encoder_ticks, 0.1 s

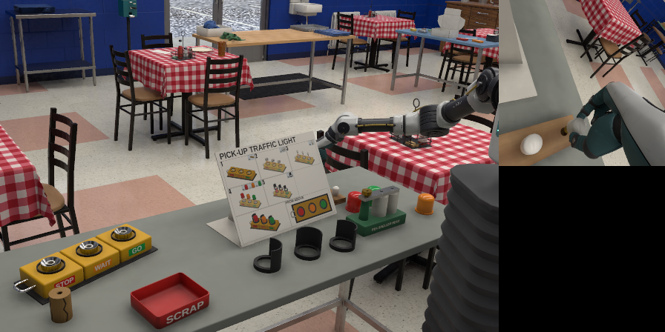R joints 5 56 66 60 -44 -7, 412 -654 76, 0 0 -100, 97 -26 0, 11, tips 15 28 124, 16 63 126, 7 44 69, -10 40 61, -21 40 55. Torso joints 450. Base. Camera 839 1275 854, -9 -93 -37, -100 8 4
2107,2680,2798,2730,1543,1972,11,15,28,124,16,63,126,7,44,69,-10,40,61,-21,40,55,450,0,0,2048

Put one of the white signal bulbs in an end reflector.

2100,2716,2883,2678,1517,2116,0,16,39,121,17,52,122,7,44,66,-10,40,58,-21,40,53,450,0,0,2048
